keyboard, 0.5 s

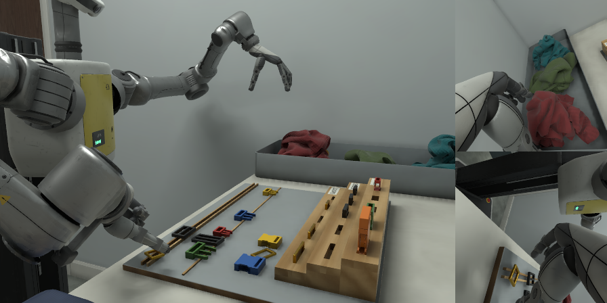R -140 276 616, 53 71 46, -62 -5 79, 49, tips 11 6 134, 17 95 136, 7 47 80, -11 43 71. L 142 35 1307, 0 100 0, -100 0 3, 104, tips 9 10 133, 25 -112 135, 6 -113 135, -11 -113 131. Base. Camera 329, 0 19 98, 100 0 0

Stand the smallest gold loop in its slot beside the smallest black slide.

R> f27 q1 x17 thumb 2 12 0 index 0 -14 0
